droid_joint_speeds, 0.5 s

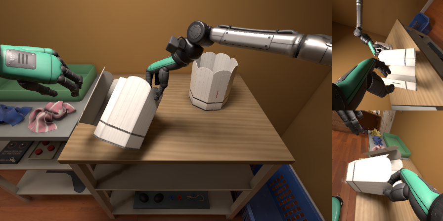R joints 105 24 -102 75 123 -51 -10, 552 34 1003, -25 14 -96, 56 83 -3, 0, tips 16 42 124, 24 53 125, 9 52 125, -10 42 56, -22 41 51. L joints 7 147 -9 126 18 23 58, 462 251 1085, 52 12 -85, -23 97 0, 31, tips 15 -24 125, 24 -70 125, 6 -70 126, -10 -40 66, -22 -39 60. Torso joints 259. Base. Head 0 36. Camera 135 0 1319, 74 0 -67, 0 -100 0

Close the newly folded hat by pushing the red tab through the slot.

[0.11, -0.08, -0.01, -0.05, -0.12, -0.06, -0.42, 1.00, 0.000, 0.000, 0.000, 0.000, 0.000, 0.000, 0.000, 0.000, 0.000, 0.000, 0.000, 0.000, 0.000, 0.000, 0.000, 0.00, 0.00, 0.00, 0.00, 0.00, 0.00, 0.00, 0.67, 0.000, 0.000, 0.000, 0.000, 0.000, 0.000, 0.000, 0.000, 0.000, 0.000, 0.000, 0.000, 0.000, 0.000, 0.000, -0.001, 0.000, 0.000, 0.000, 0.00, 0.00]
